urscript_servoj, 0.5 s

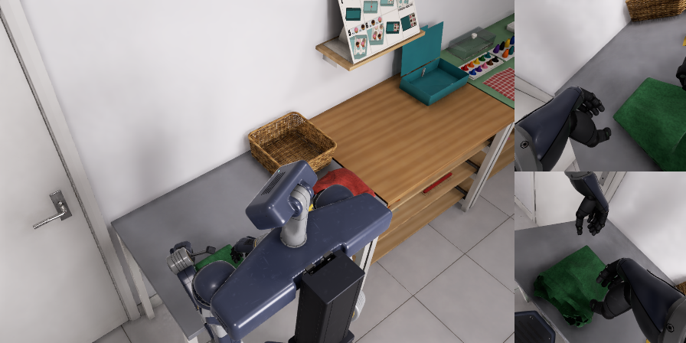R joints 20 -29 -48 130 -17 -69 2, 303 -28 893, 0 10 -99, 96 29 3, 34, tips 15 22 124, 21 72 125, 4 71 125, -13 72 121, -27 74 109. L joints -37 2 34 116 17 -82 -14, 424 114 894, -1 -13 -99, -93 36 -3, 34, tips 15 -22 124, 21 -71 125, 4 -72 125, -12 -72 122, -28 -74 109. Torso joints 618. Base. Camera -482 520 2389, 54 -42 -73, -62 -78 0
servoj([0.3489, -0.5028, -0.8369, 2.2664, -0.3036, -1.2077, 0.0298]) # right
rq_move(164) # right
set_thumb([0.015, 0.022, 0.124]) # right
set_index([0.021, 0.072, 0.125]) # right
set_middle([0.004, 0.071, 0.125]) # right
set_ring([-0.013, 0.072, 0.121]) # right
set_little([-0.027, 0.074, 0.109]) # right
servoj([-0.6392, 0.0355, 0.5934, 2.0201, 0.2894, -1.4273, -0.2426]) # left
rq_move(165) # left
set_thumb([0.015, -0.022, 0.124]) # left
set_index([0.021, -0.071, 0.125]) # left
set_middle([0.004, -0.072, 0.125]) # left
set_ring([-0.012, -0.072, 0.122]) # left
set_little([-0.028, -0.074, 0.109]) # left
set_torso([0.618])
set_base([0.000, 0.000, 0.0000])

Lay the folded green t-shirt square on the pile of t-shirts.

servoj([0.4956, -0.0926, -0.8555, 2.0718, 0.0189, -1.3328, 0.0316]) # right
set_thumb([0.015, 0.023, 0.124]) # right
set_index([0.021, 0.071, 0.125]) # right
set_little([-0.027, 0.073, 0.109]) # right
servoj([-0.6938, 0.0242, 0.5350, 1.9809, 0.2083, -1.3466, -0.1461]) # left
rq_move(164) # left
set_middle([0.004, -0.071, 0.125]) # left
set_little([-0.028, -0.073, 0.109]) # left
set_base([0.000, 0.000, 0.0004])
